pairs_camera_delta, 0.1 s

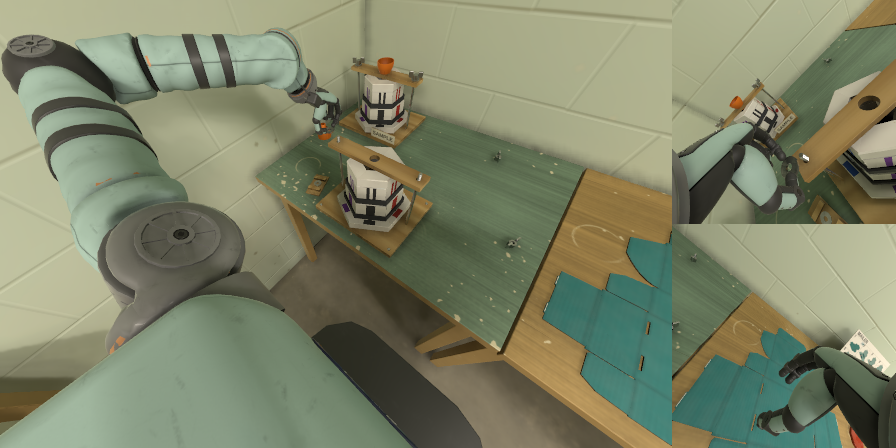R 509 128 304, 9 56 83, 88 -44 19, 50, tips 13 8 105, 18 71 105, 4 71 106. L -17 -237 567, 8 61 79, -63 64 -43, 12, tips 15 -22 91, 14 -54 92, 6 -38 53. Base. Head 42 50. Camera 561, -10 -56 -83

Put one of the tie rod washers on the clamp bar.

R: position x=+0 y=+0 z=-1 rotation rx=+0.1 ry=+0.0 rz=+0.0 grip=+1 thumb thumb_x=+0 thumb_y=+0 thumb_z=+0 index index_x=+0 index_y=+0 index_z=+0 middle middle_x=+0 middle_y=+0 middle_z=+0 | L: position x=+19 y=+0 z=+5 rotation rx=+0.6 ry=+1.1 rz=+1.6 grip=-12 thumb thumb_x=-1 thumb_y=-5 thumb_z=-3 index index_x=+1 index_y=+8 index_z=-4 middle middle_x=+0 middle_y=+0 middle_z=+0 | base forward=+0 left=+0 turn_left=+0.0
